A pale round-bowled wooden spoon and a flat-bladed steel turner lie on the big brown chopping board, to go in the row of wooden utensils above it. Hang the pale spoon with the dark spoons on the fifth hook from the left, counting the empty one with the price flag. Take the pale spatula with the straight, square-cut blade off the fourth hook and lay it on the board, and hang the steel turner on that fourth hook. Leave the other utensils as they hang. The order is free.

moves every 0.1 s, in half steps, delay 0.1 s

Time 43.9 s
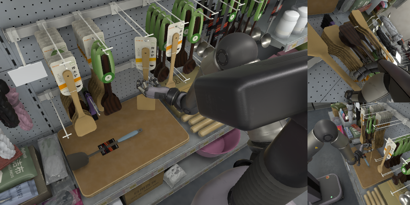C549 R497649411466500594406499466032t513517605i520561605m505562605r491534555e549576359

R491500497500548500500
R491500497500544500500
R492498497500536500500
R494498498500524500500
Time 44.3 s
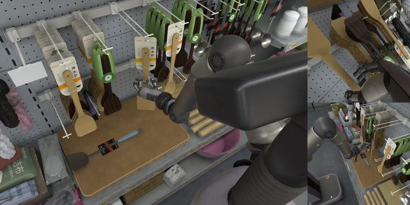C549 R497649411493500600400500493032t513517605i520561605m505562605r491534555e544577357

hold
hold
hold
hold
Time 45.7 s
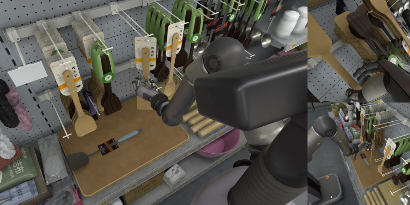C549 R497649412503500600400500503023t513523604i520558605m505559605r491534555e542577356

Rr500500501
hold
hold
hold
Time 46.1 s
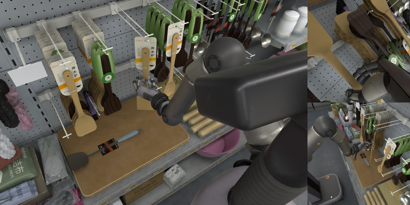C549 R497649412503500600400500503027t513520604i520559605m505559605r492534556e542577356

hold
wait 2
Rt500505500i500495500m500496500
hold
Rt500505500i500494500m500496500
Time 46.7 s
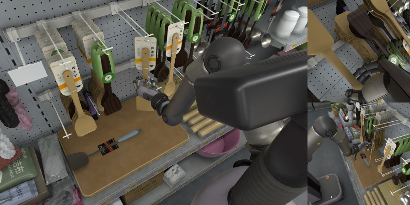C549 R497649412503500600400500503025t513520604i520558605m505559605r492534556e542577356

Rt500499500i500496500m500496500
Rt500499500i500499500m500496501
Rt500507499i499496499m500498500
Rt502525491i498489496m500493496r500500498
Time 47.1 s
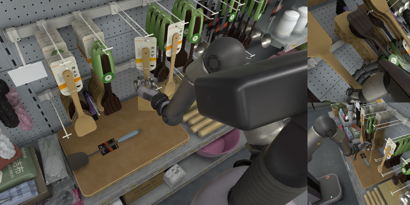C549 R497649412503500600400500503020t513521605i520553606m505554605r492534556e542577356

Rt504537482i497482492m499486492
Ri497481492m499485492r500500497
Rt503519490i498488495m500491496
R500500500t502512494i499490496m500494498r500500498
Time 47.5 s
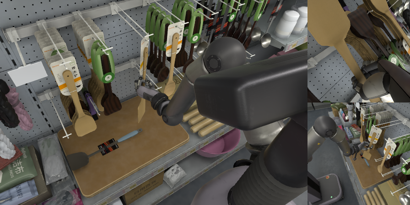C549 R497649412503500600400500503000t513541599i519545603m504546601r492534553e542577356

Rt502509496i499492497m500496499r500500498
Rt501505498i499494498m500498500r500500498
Rt501501501i499496500m500500501r500500498
Rt500498502i500498500m500501501r500500498
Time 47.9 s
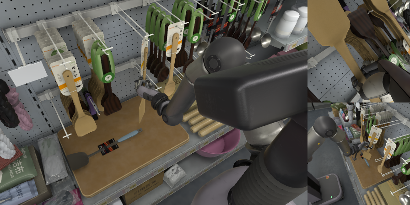C549 R497649412503500600400500503000t513540600i519545604m505545603r492534551e542577356

Rt500497502i500498500m500502501r500500498
R501498496500502500500t500496502m500502501r500501498
R504498495500506500500t500494502i500504500m501503501r500501499
R508496494500510500500t500494501r500500501
R513496494500516500500t500495501i500505501m500502501r500499503
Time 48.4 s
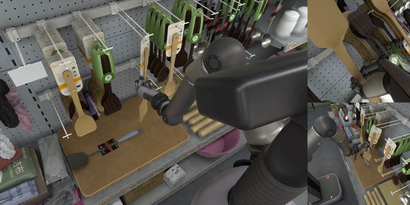C549 R497649412504500600400500504000t513535603i519545604m505547604r492535548e542577356

R517496493500522500500m500502501
R518496491500524500500t500496501i500502501m500502501r500499505
R518496491500524500500r500499505
R515496493500520500500r500500504
